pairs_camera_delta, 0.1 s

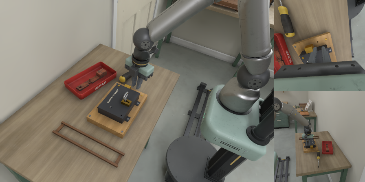R -2 -27 826, -12 69 71, 78 51 -37, 14. Camera 665, 12 -69 -72

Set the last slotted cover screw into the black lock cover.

position x=+25 y=+22 z=+17 rotation rx=+1.0 ry=-5.9 rz=-6.1
